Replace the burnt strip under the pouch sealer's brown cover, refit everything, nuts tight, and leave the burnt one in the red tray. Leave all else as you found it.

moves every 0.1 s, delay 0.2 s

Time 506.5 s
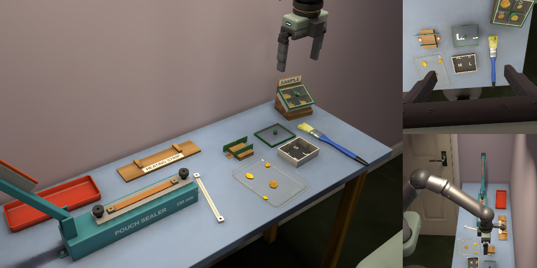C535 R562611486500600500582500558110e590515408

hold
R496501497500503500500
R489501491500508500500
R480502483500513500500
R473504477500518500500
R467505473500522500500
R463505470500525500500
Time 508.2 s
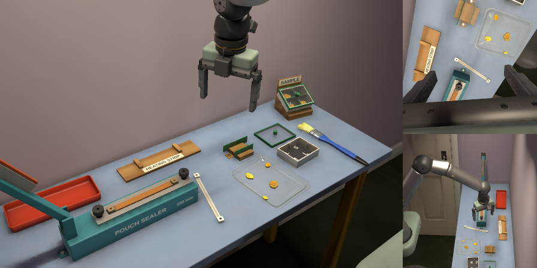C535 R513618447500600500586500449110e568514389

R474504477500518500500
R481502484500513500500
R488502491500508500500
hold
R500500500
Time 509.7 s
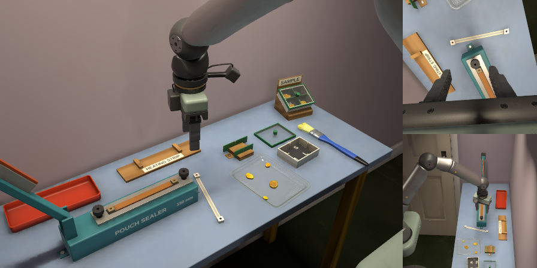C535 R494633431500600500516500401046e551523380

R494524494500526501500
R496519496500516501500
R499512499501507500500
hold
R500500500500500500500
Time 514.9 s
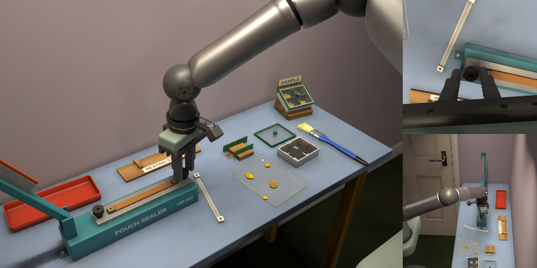C535 R491652428500600500440500420032e569548430

R500500500500518500500
R500501500500535500500
R500500500500548500500
R500500500500555500500e493490488
R500500500500557500500
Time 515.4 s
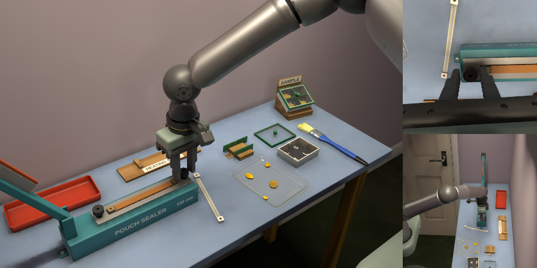C535 R491653427500600500416500446031e567546428

R500500500500558500500
R500499499500558500500
R500500500500558500500
R500500500500558500500
R500500500500558500500
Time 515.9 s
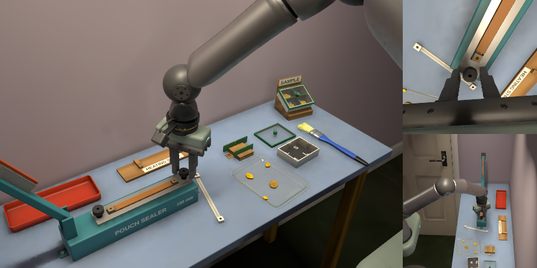C535 R491653427500600500414500551031e563539420

R500500500500558500500
R500500500500558499500
R500500500500558499500
R500500500500558500500
R500499500500558500500
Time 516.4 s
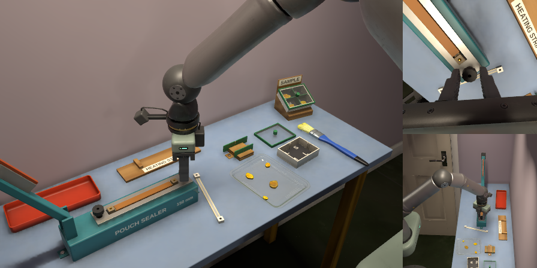C535 R491653427501600500507500600031e557535410

R500500500500558500500
R500500500500558500500e491498484
R500500500500558500500
R500500500500558500500
R500500499500558499500
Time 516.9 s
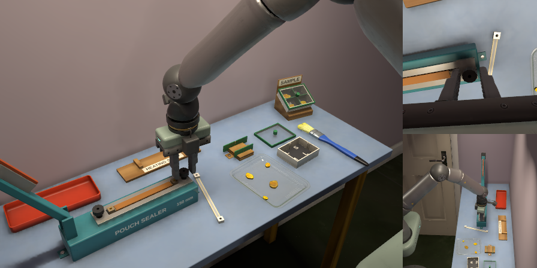C535 R491653427500600500588500548031e551532400

R501500500500558499500
R500500500501558500500
R500500500501558500500
R500500500500557500500
R500500500500558500500e491503485
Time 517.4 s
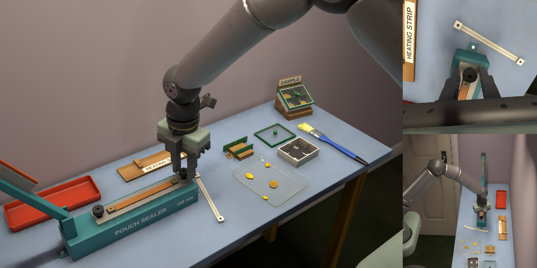C535 R491652427500600500581500442031e545532389

R500500500500557500500
R500501500500551500500
R500501500500542500480
R500500500500524500500
hold
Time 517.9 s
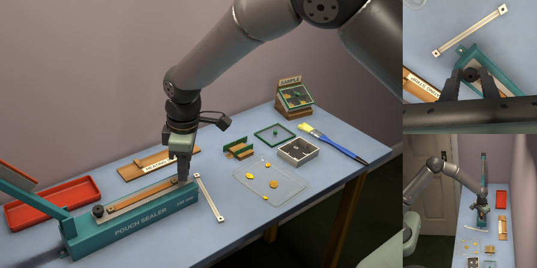C535 R491653427500600500488500401031e540534380

R500500501501501500500
hold
hold
R500500501501482500500
R500500501500463500500
R500500501500451500500
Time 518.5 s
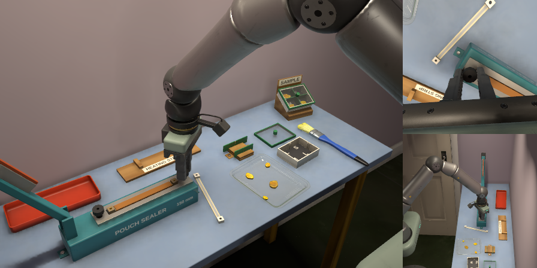C535 R491653427500600500467499406022e539535378

R500500500500445500500
R500500500500442500500
R500500500500442500500
R500500500500442500500
R500500500500441500500
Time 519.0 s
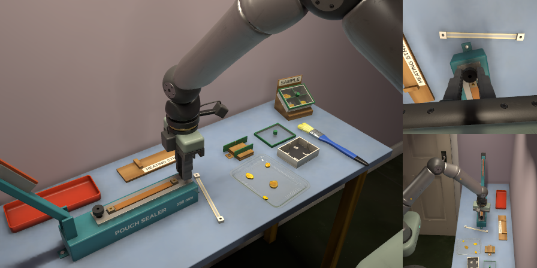C535 R491653427500600500555500416022e543533386

R500500500500442500500
R500500500500442500500
R500500500499442500500
R501500500499442500500e513502522
R501500500499442500500
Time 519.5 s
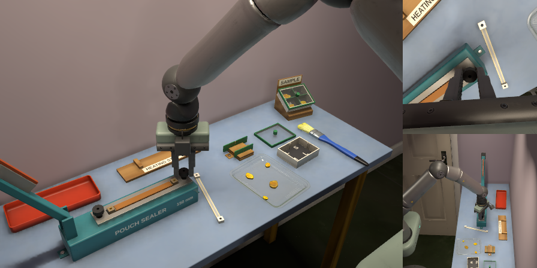C535 R491653427500600500599500512022e549532396

R501500500499442500500
R501500500499443500500
R501500500499443500500
R501500500499442500500
R501500500499442500500
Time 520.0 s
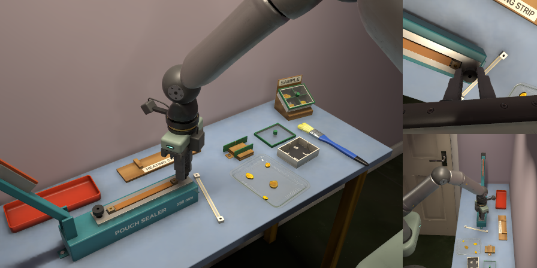C535 R491653427500600501543499590022e555534406

R501500500499442500500
R501500501499442499500
R501500501500442499500
R501500501500442500500
R501500501499442499500e511513521
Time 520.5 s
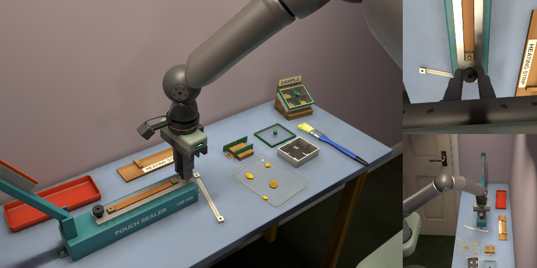C535 R491652427500600501430499571022e560537416

R501500501500442499500
R500499501500442500500
R500499501500443500500
R500499501500449500500
R500499501500458500510
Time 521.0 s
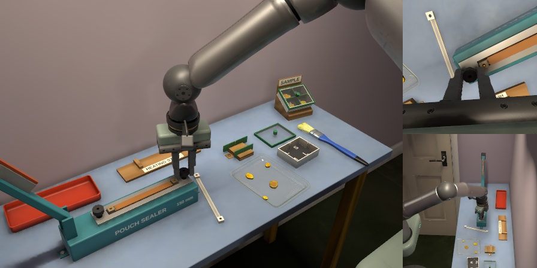C535 R491652427500600500405500469022e566543426

R500499501500475500509
hold
R500501499
R500501499500503499500
R500501499500518499500e498499497
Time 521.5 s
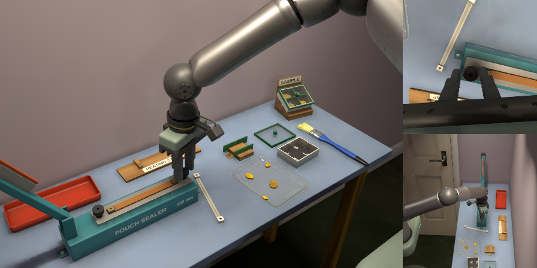C535 R491652428499600500441500419031e569547430

R500500499500535500500
R500500500500548500500
R500500500500555500500
R500500500500557500500
R501500500500558500500
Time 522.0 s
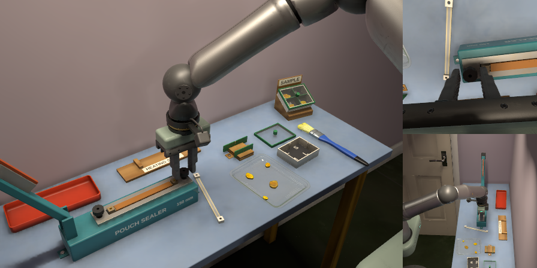C535 R491652427500600500416500446031e567545427

R500500500500558500500
R500500500500558500500
R500499500500558500500
R500499500500558499500e491492485
R500500500500559499500
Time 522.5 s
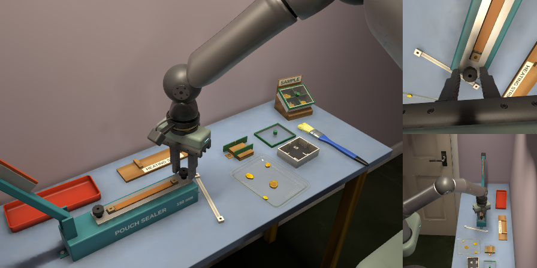C535 R491653427500600500420500560031e561538417

R500500500500558500500
R500500499500558500500
R500500500500558500500
R500500500500558500500
R500500500500558499500
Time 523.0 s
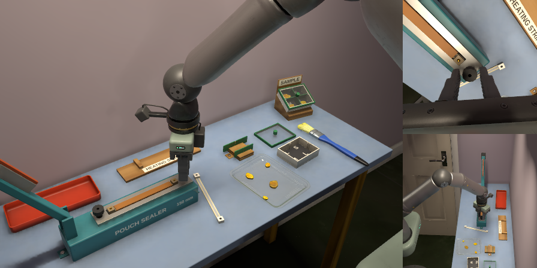C535 R491652427500600500507500600031e556534408

R500500500500558499500
R500500500501558500500
R500500500501558500500
R500500500500558500500
R500500500500558500500
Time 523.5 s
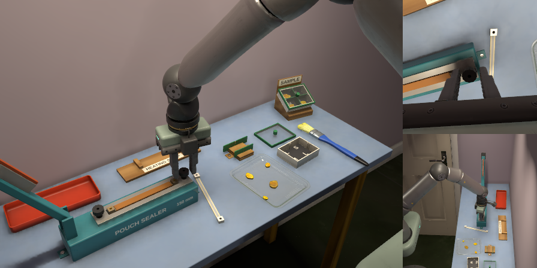C535 R491652427500600500593500537031e550532397

R500500500500558500500e492501485
R500500500500558500500
R500500501500558500500
R500500499500557500500
R500500500500556500500
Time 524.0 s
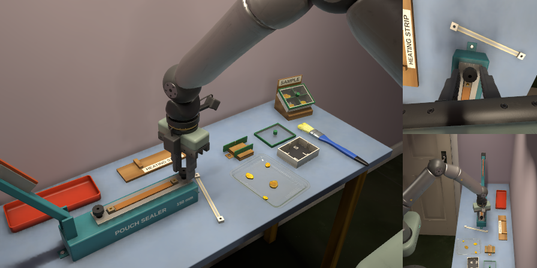C535 R491652427500600500567500425031e544532388

R500500500500551500500
R500501500500542500480
R500500500500525499500
hold
hold
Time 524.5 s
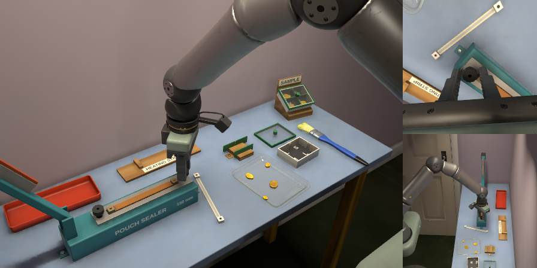C535 R491652427499600500474499403029e539534379

hold
hold
R500500501501482500500
R500500501501463500500
R500500501500451500500
R500500501500445501500
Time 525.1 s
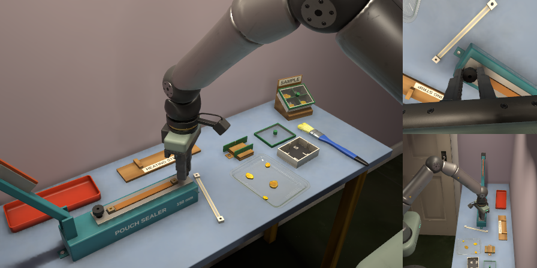C535 R491652427500600499477500403022e539535379

R500500500500442501500
R500500500500441501500
R500500500500442501500
R500500500500442500500
R500500500500442500500
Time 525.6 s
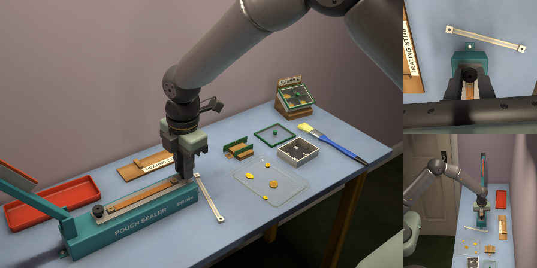C535 R491652427500600500572500431022e544532388

R500500500499442500500e513500522
R500500500499442500500
R501500500499442500500
R501500500499442500500
R501500500499442500500
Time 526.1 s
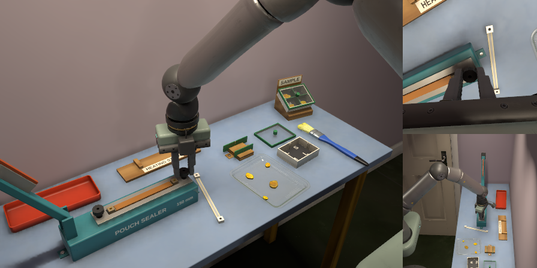C535 R491652427500600500594500534022e550532398

R501500500499442500500
R501500500499442500500
R501500500499442500500
R501500500499443500500
R501500500499442499500
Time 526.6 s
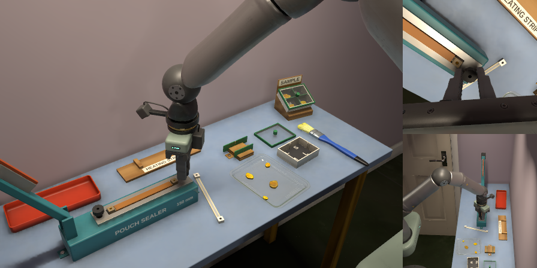C535 R490652427500600501522499598022e556534408

R501500501499442499500
R501500501499442499500e512511521
R501500501500442499500
R501499501500442500500
R501498501500442500500
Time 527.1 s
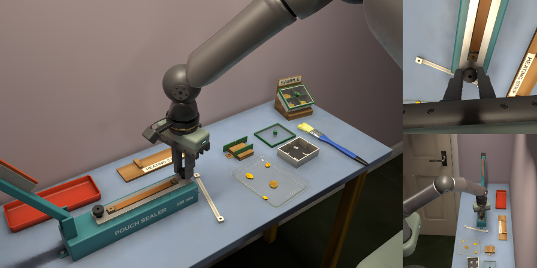C535 R491652427500600500416500554022e562538418

R500498501500442499500
R500497501500444500500
R500497501500449500500
R500497501500458500500e507511512
R500497501500476500500
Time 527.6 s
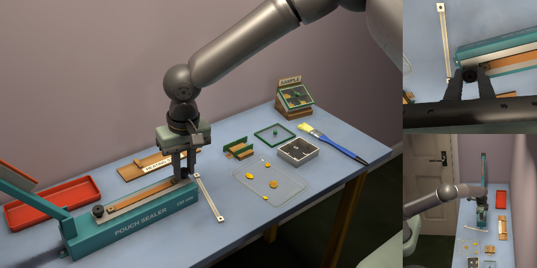C535 R491652427499600500414500449022e567545427

R500497501500492500500
hold
hold
R500498501
R500499501500501500510
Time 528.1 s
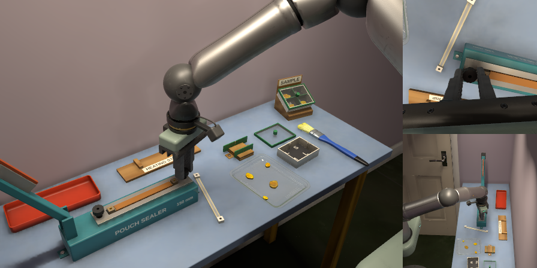C535 R491652427500600500441500419022e569548430

R500500501500501500509
hold
hold
R500500499500503500500
R500500499500518500500
R500500500500535499500
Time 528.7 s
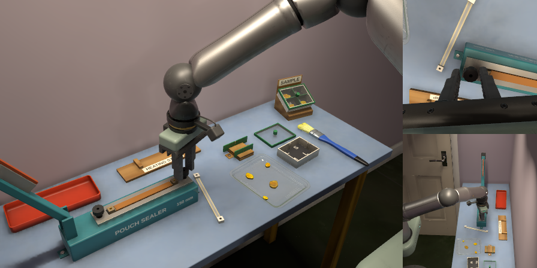C535 R491652428499600500441500419031e569548430

R500500500500547499500
R500500500500555500500
R500500500500558500500e492488486
R500500500500558500500
R500500500500558500500
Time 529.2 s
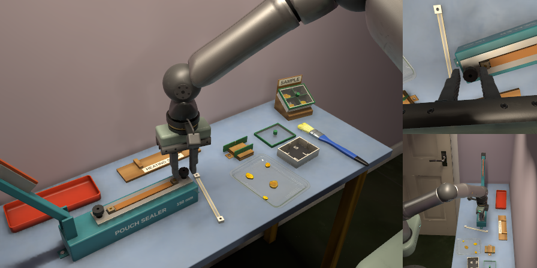C535 R491652427500600500403500476031e566543425

R500500499500558499500
R500500500500558499500
R500499500501558500500
R500499500500558500500
R500500500500558500500
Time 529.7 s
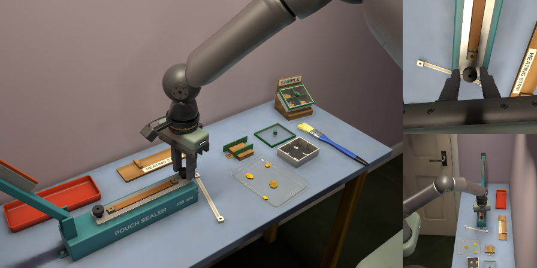C535 R491652427500600500427500568031e560537416

R500501500500558500500e491495485
R500500499500558500500
R501500501500558499500
R500500500500558499500
R499500500500558500500
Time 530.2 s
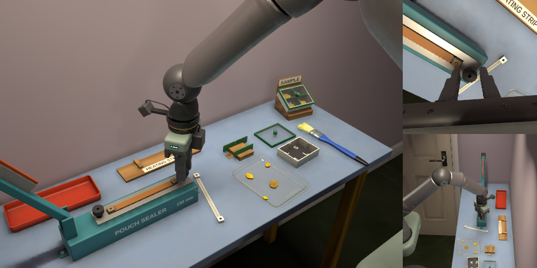C535 R491652427500600500529500596031e555533406

R500500500500558500500
R500500500500558500500
R500500500501558500500
R500499500501558500500
R500500499500558500500
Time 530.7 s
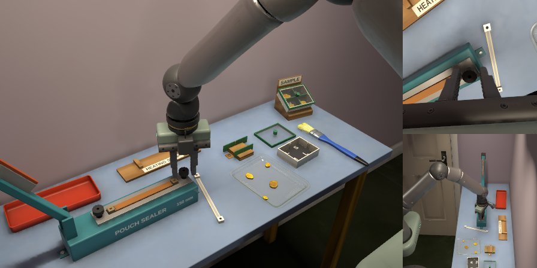C535 R491652427500600499600500505031e549532396

R500500500500557500500
R500500500500558500500
R500500500500558500500e492503484
R500500500500557500500
R500500500500551500500
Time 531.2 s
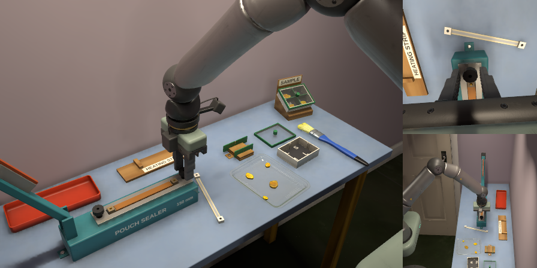C535 R491652427500600500549500413031e543533385

R500500500500542500480
R500501500500524500500
hold
hold
hold
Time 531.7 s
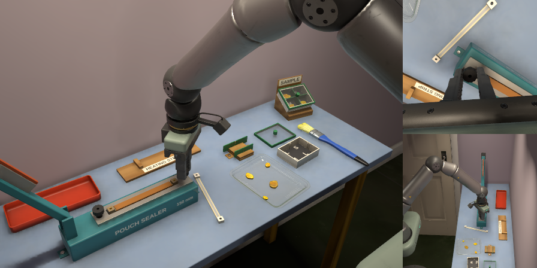C535 R491652427499600500468500405022e539534378

R500500501500500500500
hold
hold
R500500501500484500500
R500500500500467500500
R500500500500456500500
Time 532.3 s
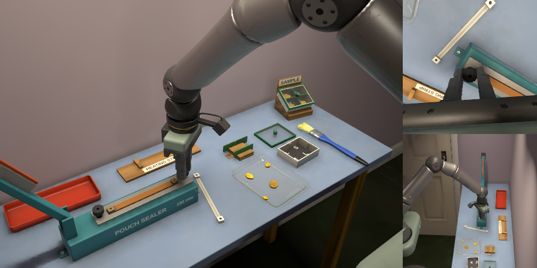C535 R491652427500600500467500405022e539535378

R500500500500450500500
R500500500500448500500
R500500500500448500500
R500500500500448500500
R500500500500448500500
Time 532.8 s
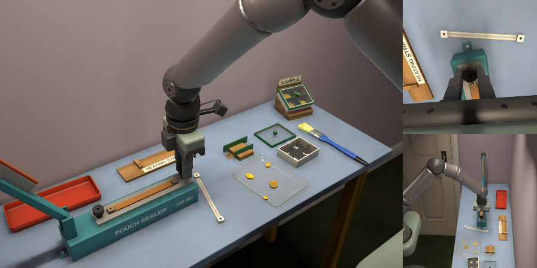C535 R491652427500600500548500412022e543533386

R500500500500448500500
R500500500500447500500
R500500500500448500500e511500520
R501499500500448500500
R501498500500448500500
